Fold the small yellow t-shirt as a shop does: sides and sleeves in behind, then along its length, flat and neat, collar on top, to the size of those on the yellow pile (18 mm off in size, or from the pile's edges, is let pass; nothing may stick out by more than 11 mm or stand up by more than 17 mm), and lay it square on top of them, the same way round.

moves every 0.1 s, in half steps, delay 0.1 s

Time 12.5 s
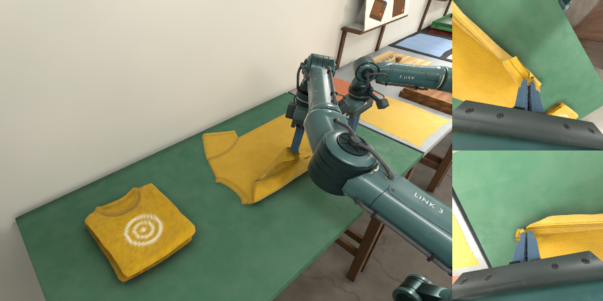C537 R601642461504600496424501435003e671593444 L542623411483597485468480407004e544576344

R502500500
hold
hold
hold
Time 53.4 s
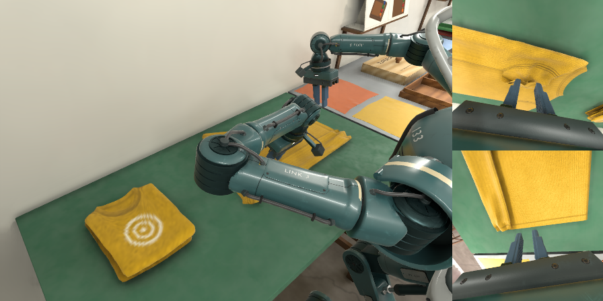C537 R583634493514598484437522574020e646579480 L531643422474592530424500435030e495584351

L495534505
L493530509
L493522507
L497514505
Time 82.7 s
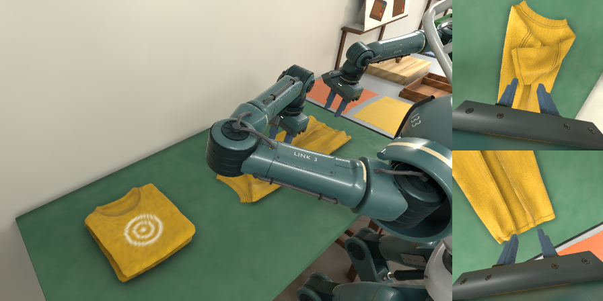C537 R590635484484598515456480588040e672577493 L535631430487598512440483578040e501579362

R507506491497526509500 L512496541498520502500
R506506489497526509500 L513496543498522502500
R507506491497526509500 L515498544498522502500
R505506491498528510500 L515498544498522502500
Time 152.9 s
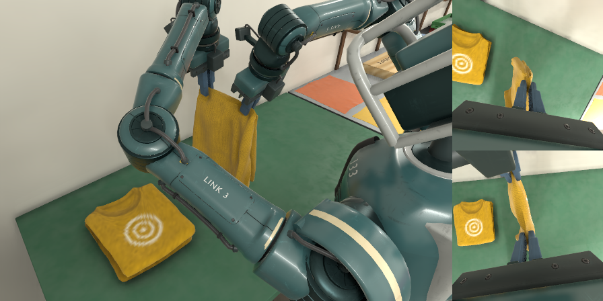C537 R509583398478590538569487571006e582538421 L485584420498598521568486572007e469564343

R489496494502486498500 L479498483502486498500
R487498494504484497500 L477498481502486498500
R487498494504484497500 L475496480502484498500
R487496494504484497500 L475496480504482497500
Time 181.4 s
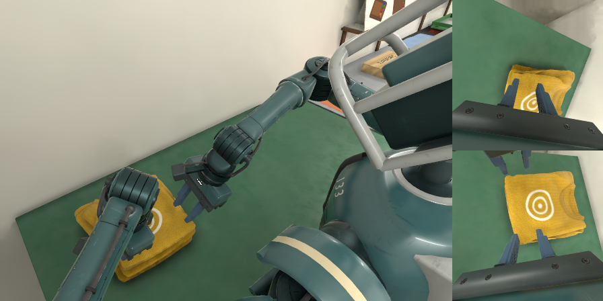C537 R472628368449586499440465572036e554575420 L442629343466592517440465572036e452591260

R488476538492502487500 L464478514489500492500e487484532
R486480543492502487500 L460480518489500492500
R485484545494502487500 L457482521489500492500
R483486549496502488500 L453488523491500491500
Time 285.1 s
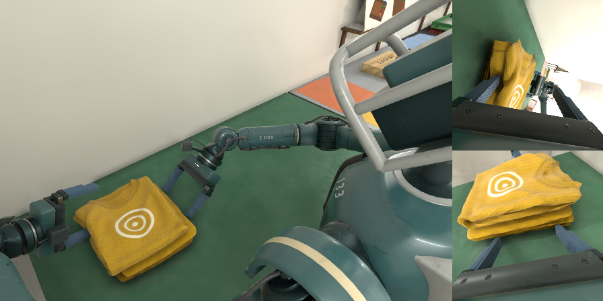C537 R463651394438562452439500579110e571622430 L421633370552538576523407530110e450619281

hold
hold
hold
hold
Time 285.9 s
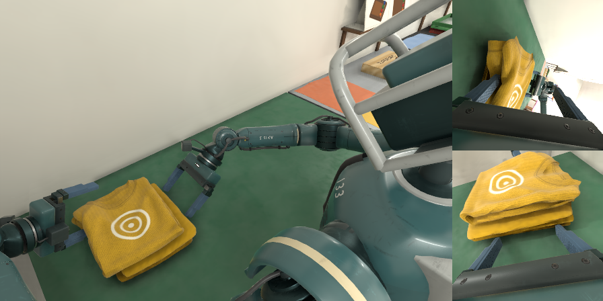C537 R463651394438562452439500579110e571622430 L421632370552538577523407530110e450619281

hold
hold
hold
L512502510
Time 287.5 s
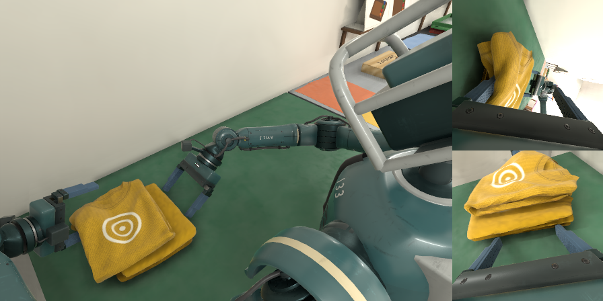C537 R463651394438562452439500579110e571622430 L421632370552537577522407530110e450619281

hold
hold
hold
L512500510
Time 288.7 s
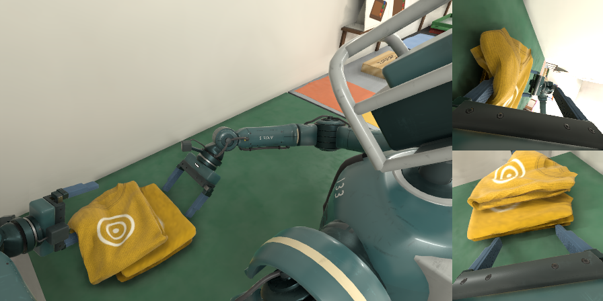C537 R463651393438562452439500579110e571622430 L421632370552537577522407530110e450619281

R501504492 L502502502
R505504495 L498502498
R510502500 L491500493
R513500506 L486496490
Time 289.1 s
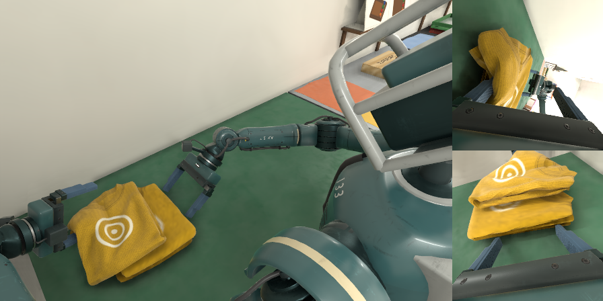C537 R464651393438562451438500578110e571623430 L420632369554535577521407529110e450620282

R514498512 L482494487
R514496512 L481492485
R514496512 L481490485
R512496512 L484490486e498500512
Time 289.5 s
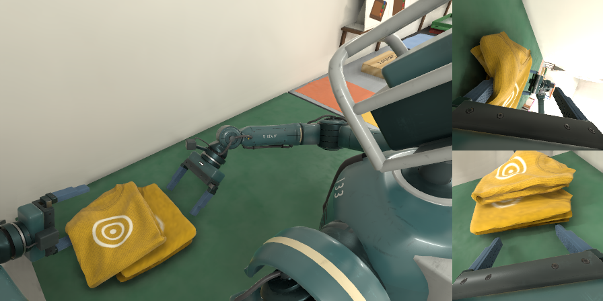C537 R466651395439562451437500578110e574623432 L416631366554534577520406528110e449618283

R510496511 L486490490e500504514
R507496507 L491494491
R507498505 L491494493
R505498503 L495496497
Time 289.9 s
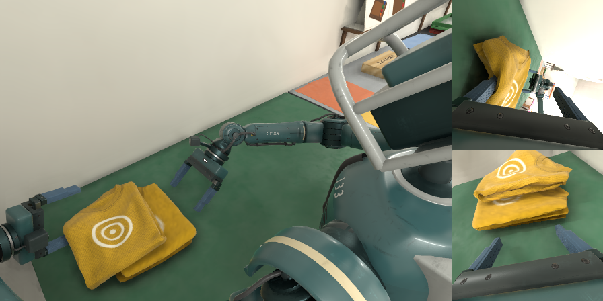C537 R468650397439562451437500578110e576622433 L414629364554534577520406528110e449618285

hold
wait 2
L500500498
R500498500 L498500498
R500496500500502500500 L495502497500498500500
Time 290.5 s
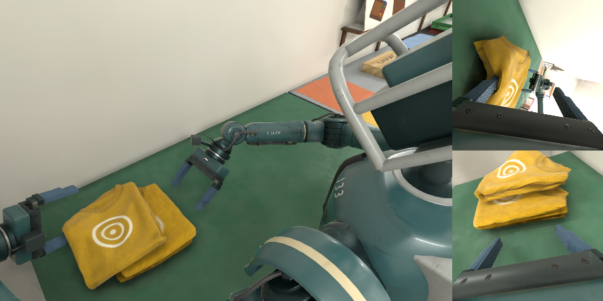C537 R469650398439562451437500578110e576622433 L413629364554534577520406528110e449618285

R500496500 L495502497
R502496500500504498500 L493502495498496500500
R502492498502504498500 L491500495498496500500
R502490498502506498500 L491502493498494500500
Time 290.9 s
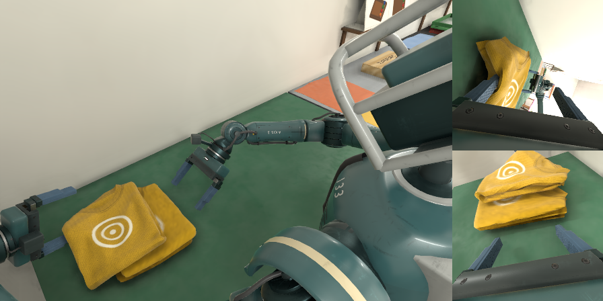C537 R469648397438563452439501579110e577621434 L412629363552535578519406529110e449618284

R502490500500506498500 L491502491498494502500
R502488500500506498500 L489502492498494502500
R502486498502508498500 L487498492498492500500
R502484498502508498500 L487496492496490501500
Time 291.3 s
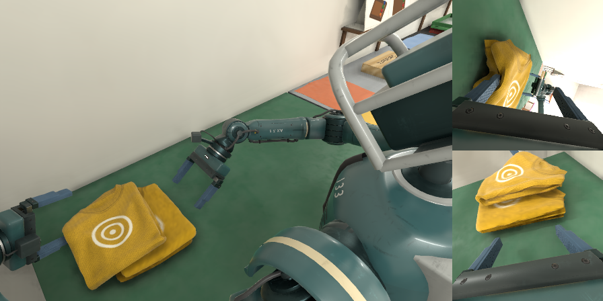C537 R469646397437564456443501582110e577619435 L409629361548537580519407532110e449618282

R504484497501508496500 L487494492496490503500
R503484495501510496500 L487492494496492503500
R501482494501512496500 L487488496492492503500
R501480492501512496500 L490482500489494506500
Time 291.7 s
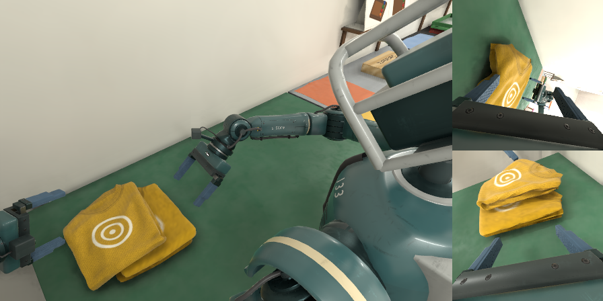C537 R470643396436566460449502586110e577616436 L407628360542540581518408535110e449616280

R501478492501514496500 L492478501485494506500
R500478488499518494500 L495476505485494506500
R498478488499522492500 L497474507483494509500
R498478486498524490500 L502474510482498513500
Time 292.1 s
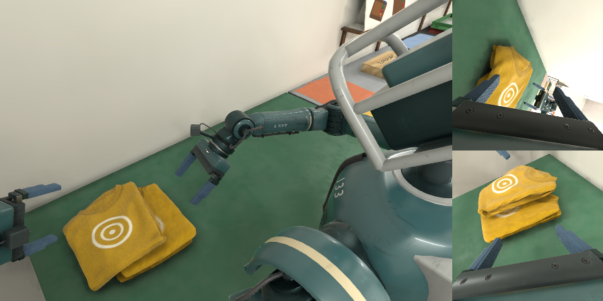C537 R470638394434568468460503591110e575612436 L405623361537550579520413546110e448612280

R498476484498526490500 L506476511482502515500
R497476482498528490500 L512480512480506517500
R495478479498528490500 L516486514478508518500
R493478479496528490500 L519490517478508518500
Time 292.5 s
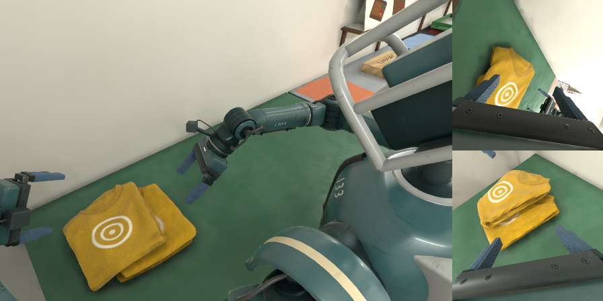C537 R469633391434573481479507597110e570606434 L407618363531565570531424557110e446608283

R492480477496528488500 L521494519481506519500
R492480477498528488500e462466480 L525498518481506519500
R492482477498528490500 L527502518479508519500
R492484477498528490500 L529504520478508518500
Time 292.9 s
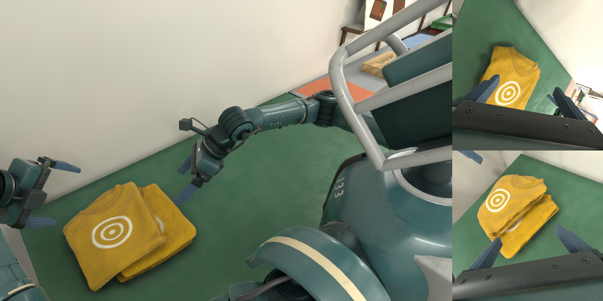C537 R467628385438578494503510599110e562600430 L412617367523580555546441566110e445605287

R490486477496526490500 L530506522478508518500
R490486475495526493500 L528510522479508519500
R488488478493526495500 L528510524481508519500
R488492478493524495500 L528510522481508519500
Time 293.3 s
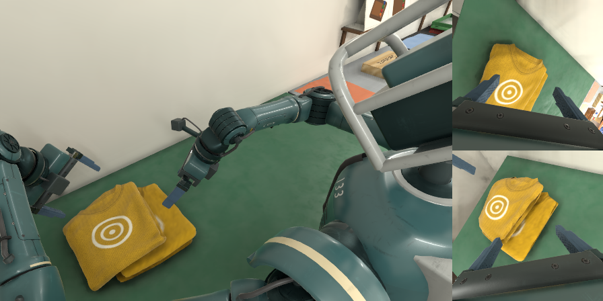C537 R465626381442581502520512597110e554596424 L418619371516589543555456571110e445604292

R489494479493524495500 L528510522480508517500
R489496479495524495500 L526512522482506517500
R487498482495522497500 L524512523484506517500
R487500482493520497500 L524512523484508517500
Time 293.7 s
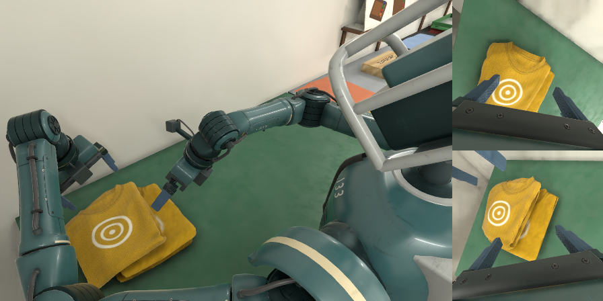C537 R463624376446584508538515591110e549594418 L423621376505595530564474573110e445603298

R489502483493522495500 L522512523484508517500
R489502483493522495500 L519510521484508515500e502488528
R490502485495520497500 L519510519486506514500e501482522
R490502487495518497500 L519510519486506514500e501480522
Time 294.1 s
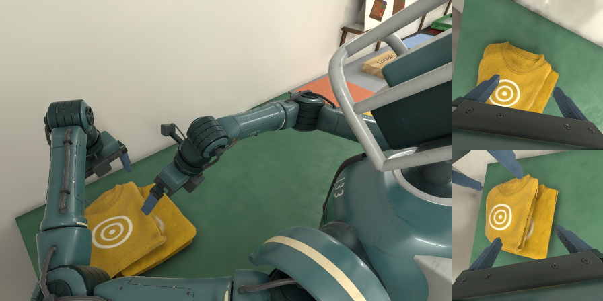C537 R460625373450586512552518583110e544593411 L428623381495598518570490571110e445600304

R490504487495518497500 L517510520486506514500e502482528
R490502487495516497500 L515508518488506512500e504488524
R492502487496516499500 L515508516490504512500e504488524
R492502489496514499500 L512508514490504512500e504484524
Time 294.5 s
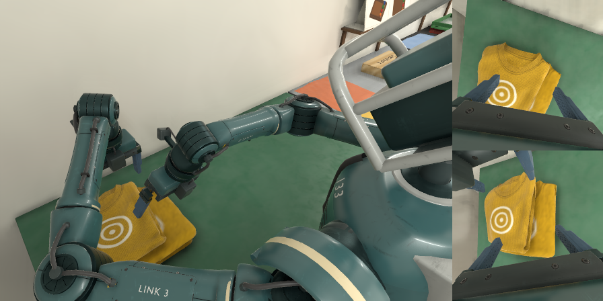C537 R458625370454587516563520575110e541593406 L431626385486599509573504568110e446597310

R493504491498512498500 L512508514489504510500e504482524
R493504493497512496500 L512508512491504507500e503484520
R493504493498512498500 L510506511493504507500e504486516
R495502493498508498500 L508502511495504507500e504490516
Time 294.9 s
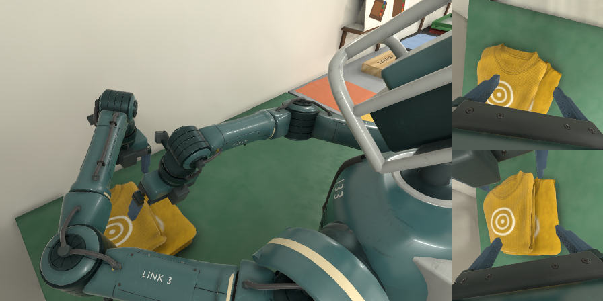C537 R457626368458589518571520567110e539593402 L434627388479598502575515565110e447594314

R497502494498506498500e497500494 L507504509495502505500e504490514
R497502496498506498500e496498490 L505506507495502505500e504492512
R495502497498506500500 L505504505
L503502504498500502500
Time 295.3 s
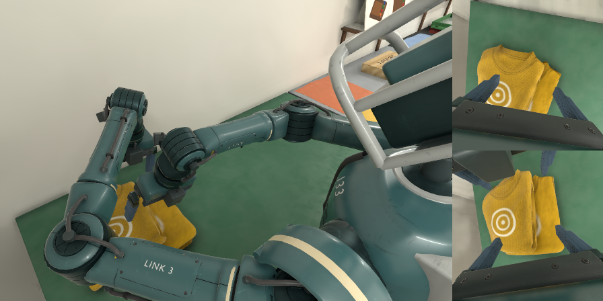C537 R456627367459589519574520564110e538592400 L435628389475597500575519563110e447592316

R498498498500502500500
hold
hold
hold
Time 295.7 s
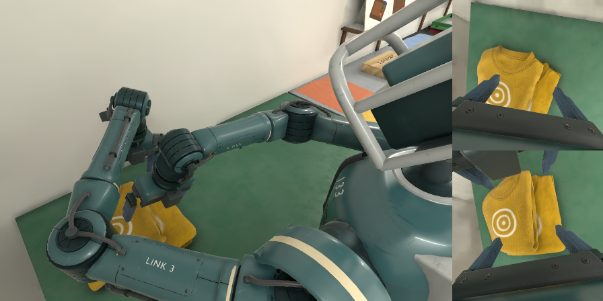C537 R456626367459589519575521563110e538592399 L436628389475597499575520563110e447592317

R502502500500500500494 L502502500500502500494
R502504500
R502506500498502500494 L502504502
R502508500 L505508503498502500500
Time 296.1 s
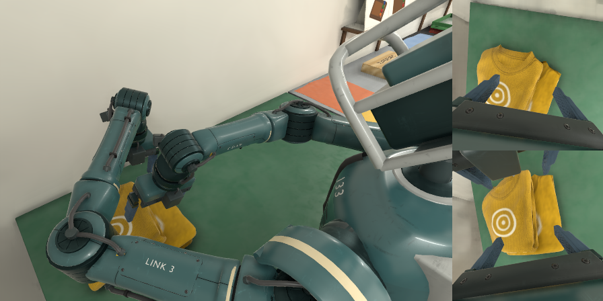C537 R456627367459589519575521563100e538593400 L436628389475597499575520563110e447592317

R502510500496502503494 L507510503498504500500
R504512499496504503500 L507512503500504500494
R504514499496504501494 L507514505500504502500
R504516497496504501500 L509516505500504502494
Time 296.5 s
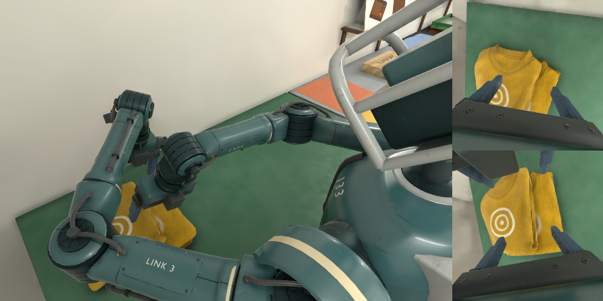C537 R457629367459589518576523561089e538594401 L437631390474597499577521561098e448593317

R504518497496504503494 L509518503500504500500
R504518497498504502500 L504520501500504500494
R502520498498504500494 L502520502500504500500
R502520500496502501500 L502520502500504500494
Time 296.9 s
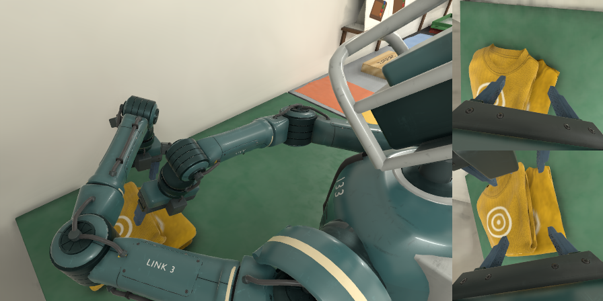C537 R457633366458589517578525558077e539597402 L438635391474596500578521558086e447595317

R500518500496502501494 L502518500500504500500
R500516500 L502518500500502500494
R500514498498502500494 L500514498500502500500
R502512498 L500512500500502500494
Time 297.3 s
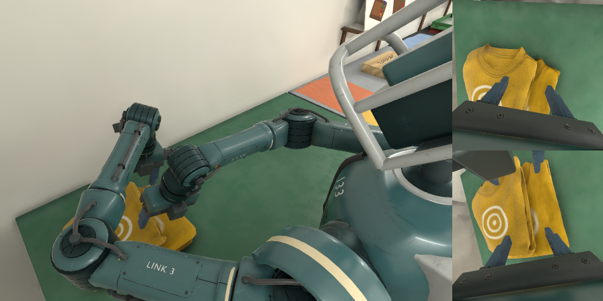C537 R457637366458589516578527556063e539599402 L439639391474596501580521556074e447597316

R500508500500502502494 L500508500
R500504498 L500506500500500500494
R500502500500500500494
L500502500500500500494
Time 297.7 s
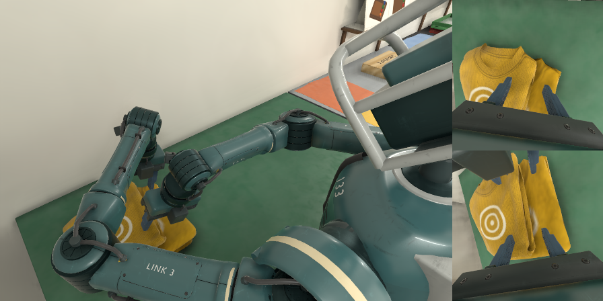C537 R457638366457589516579528555053e539600402 L439640391474596501580521556062e447598316

R500500500500500500494
L500500500500500500494
R500500500500500500494
R500500500 L500500500500500500494
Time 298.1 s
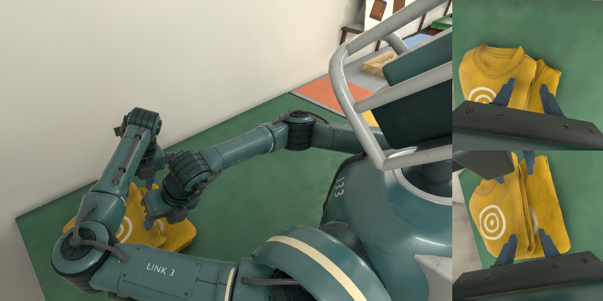C537 R457639366458589516579527555040e539600402 L439640391474596501580521556050e447598316

R500500500500500500497
L500500500500500500494
hold
R500502500
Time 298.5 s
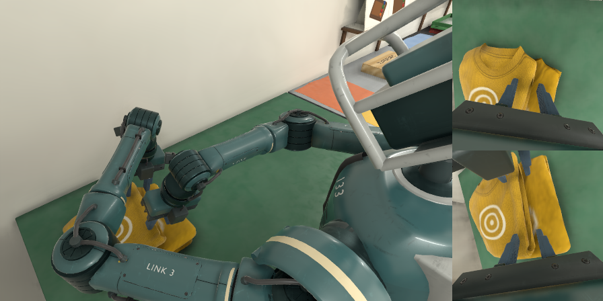C537 R457639366458589516579527555036e539600402 L439640391474596501580521556038e447598316

R498502500 L498502500
hold
L500504500
R500502500 L500504500500500500503
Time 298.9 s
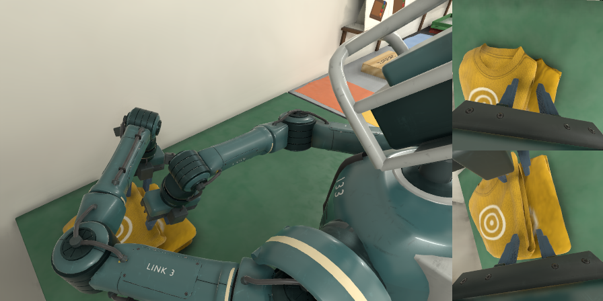C537 R457639366458589516579527555036e539600402 L439641391474596501580521556038e447598316

L500502500500500500503
L498502498500500500495
R498502500
L500502500
